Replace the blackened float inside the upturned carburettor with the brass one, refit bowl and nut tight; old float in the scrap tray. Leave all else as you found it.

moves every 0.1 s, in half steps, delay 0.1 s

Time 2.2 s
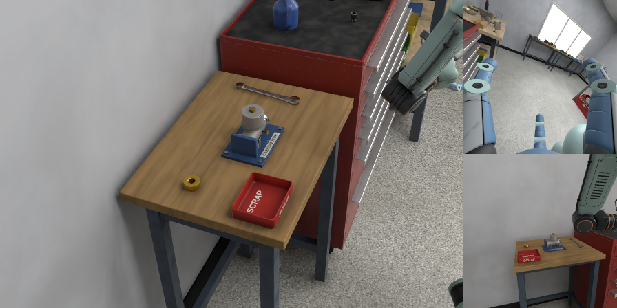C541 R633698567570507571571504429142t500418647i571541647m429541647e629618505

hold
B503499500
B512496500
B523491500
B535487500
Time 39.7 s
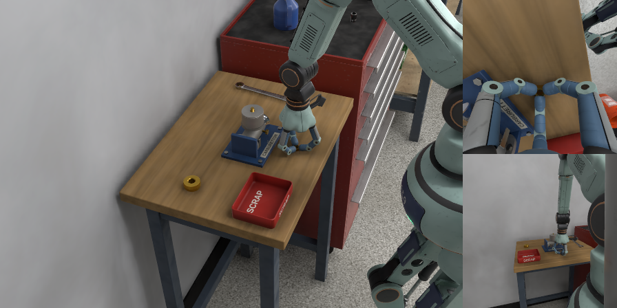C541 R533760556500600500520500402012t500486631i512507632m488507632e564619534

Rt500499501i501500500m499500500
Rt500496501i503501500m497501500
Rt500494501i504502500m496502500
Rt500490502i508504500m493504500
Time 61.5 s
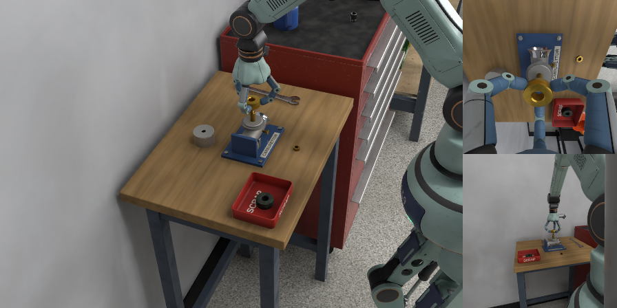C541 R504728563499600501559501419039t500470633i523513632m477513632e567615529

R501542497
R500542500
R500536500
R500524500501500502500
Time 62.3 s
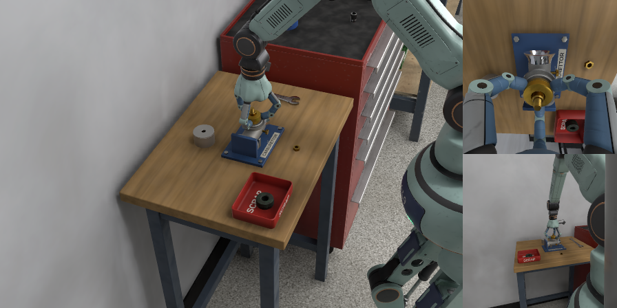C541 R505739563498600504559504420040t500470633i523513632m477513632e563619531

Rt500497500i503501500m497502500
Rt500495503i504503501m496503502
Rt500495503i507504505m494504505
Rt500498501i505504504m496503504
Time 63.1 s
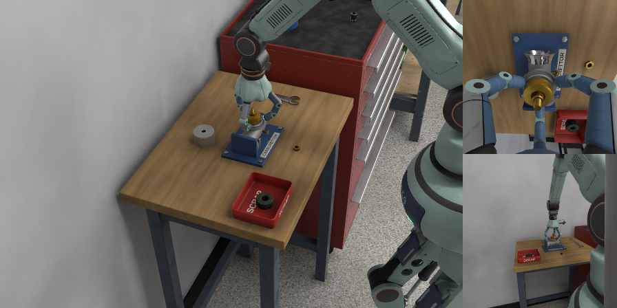C541 R505739563498600504559504420053t500466635i530518636m470517636e563619531

R500454500t500491512
R496434500
R486428502t500496504i501501502m498501502
R459436505499496498500
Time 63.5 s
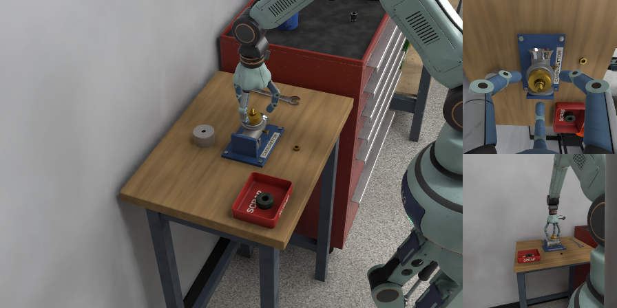C541 R503726563497600504559505420071t500457647i538522647m462522647e568614528

R432454510497492497500
R413484511497492497500t500499500
R412514512497492499500
R422544510498492501500
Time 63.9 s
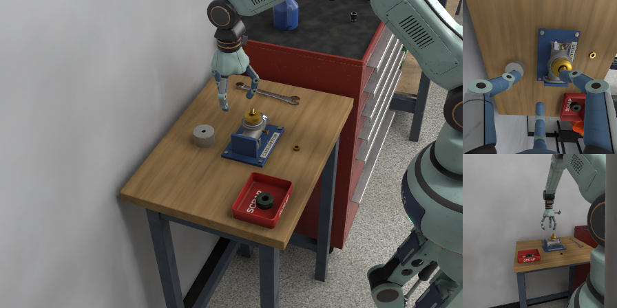C541 R487722565500600502564502423072t500457646i538522646m462522647e559623531

R434564509498492501500
R444574507500494500500
R452576506500494500500
R465562504498494501500
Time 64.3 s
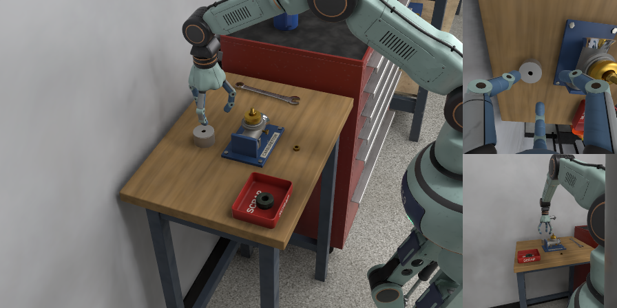C541 R474736567500600501568500427072t500456646i538522646m462522647e547640535

R476544504
R488522503
hold
R500500500
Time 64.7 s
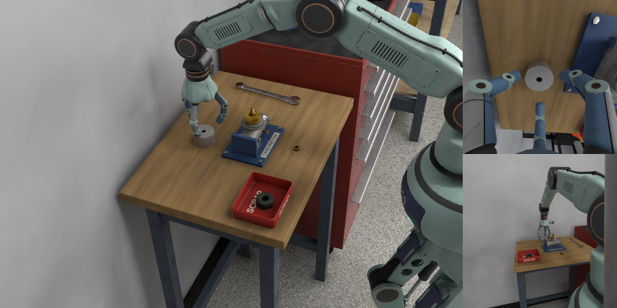C541 R470742567500600500569500428072t500456646i538522646m462522647e544646536

hold
R500504500
R498518501
R498534501
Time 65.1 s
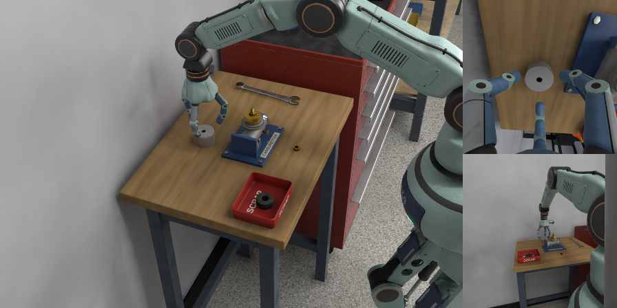C541 R470744567500600500569500428072t500456646i538522646m462522647e543647536

R498544501
R500544500
R500536500
R502526499
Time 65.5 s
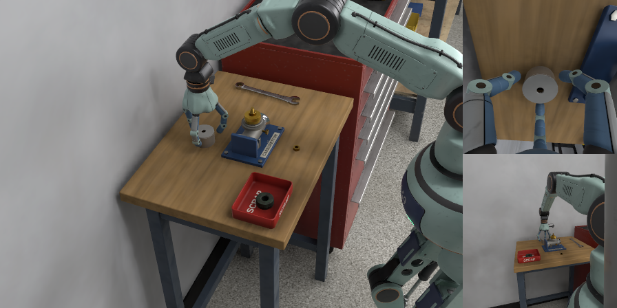C541 R470753568500600500569500428072t500456646i538522646m462522647e541651537

R500512500
R500504500
hold
Rt500504495i496498494m504497494
Rt500505494
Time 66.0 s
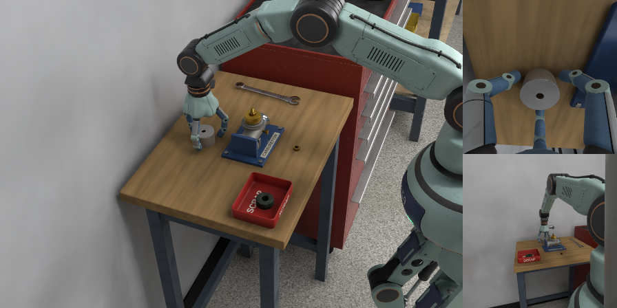C541 R470755568500600500569500428069t500457645i537521645m463522646e541652537

Rt500505494i496498494m504498494
Rt500505494i496498494m504498494
Rt500504495i496497494m504498494
Ri496497494m504498494
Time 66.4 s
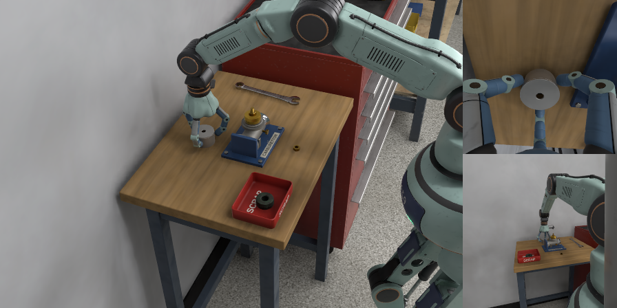C541 R470755568500600500569500428056t500464637i531518637m469518637e541652537

Rt500502501i498499500m502499500
Rt500503503i494497500m506497500
Rt500507501i490495499m510494499
Rt500508499i488493497m512493497
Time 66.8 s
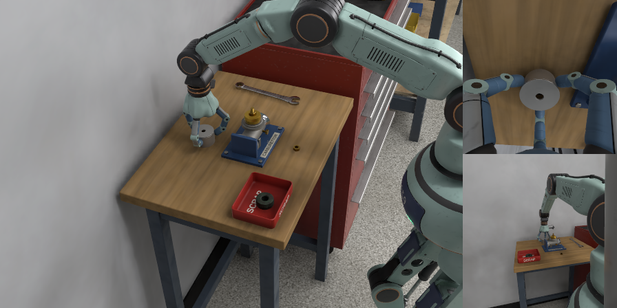C541 R470755568500600500569500428054t500464640i530517637m470517637e541652537

Rt500509498
hold
Rt500509497
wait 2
R502480499
R504454500500502500500
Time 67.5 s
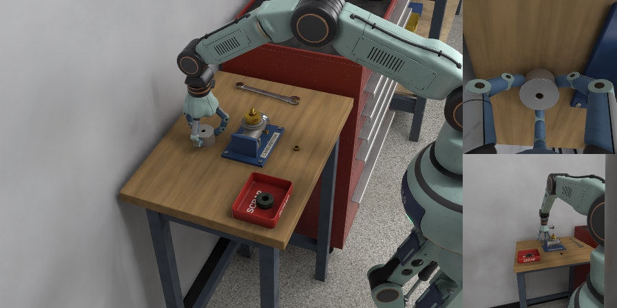C541 R470753567500600500569500428053t500465640i530517637m470517637e542651537

R516434497500512500500
R529424496500524500500
R538416497500530500500
R541414495499532498500
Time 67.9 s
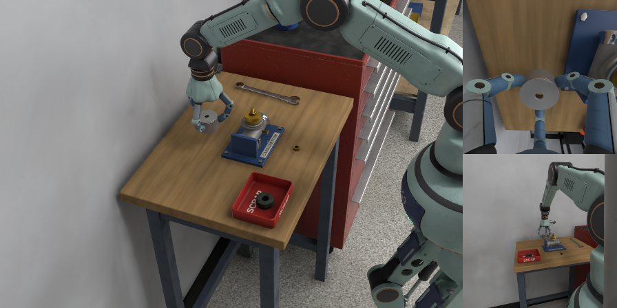C541 R476737567499600500557501418053t500465640i530517637m470517637e548638535

R546420495499532498500
R552430495500532500500
R564446492500534500500
R572464490499532498500
